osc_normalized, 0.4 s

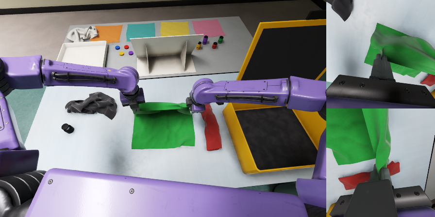R 489 -102 151, 24 4 -97, 96 15 24, 7. L 442 166 176, 0 0 -100, 31 -95 0, 2. Base. Head 6 60. Camera 116 7 772, 49 5 -87, 10 -100 0

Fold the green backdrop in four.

[-0.215, -0.005, -0.154, 0.032, -0.140, -0.018, 1.00, -0.215, -0.006, -0.154, 0.000, -0.005, -0.128, 0.97, 0.000, 0.000, 0.000, 0.000, 0.000]
